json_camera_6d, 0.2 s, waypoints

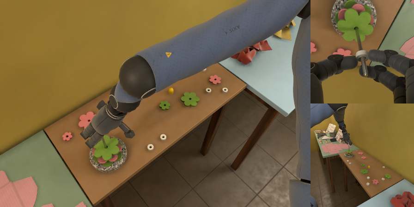R -184 93 817, -43 42 80, -61 53 -59, 9, tips 0 -19 160, 15 18 161, -15 5 158. Base. Camera 893, 0 -58 -82
{"arm": {"position": [-0.184, 0.093, 0.817], "rotation": [0.670, 0.741, -0.029, -0.608, 0.526, -0.594], "gripper": 0.009, "thumb": [0.000, -0.019, 0.160], "index": [0.015, 0.018, 0.161], "middle": [-0.015, 0.005, 0.158]}, "base": [0.000, 0.000, 0.000]}

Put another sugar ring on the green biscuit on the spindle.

{"arm": {"position": [-0.184, 0.114, 0.847], "rotation": [0.670, 0.742, -0.028, -0.608, 0.526, -0.595], "gripper": 0.000, "thumb": [0.000, -0.015, 0.158], "index": [0.015, 0.011, 0.157], "middle": [-0.015, 0.006, 0.159]}, "base": [0.000, 0.000, 0.000]}
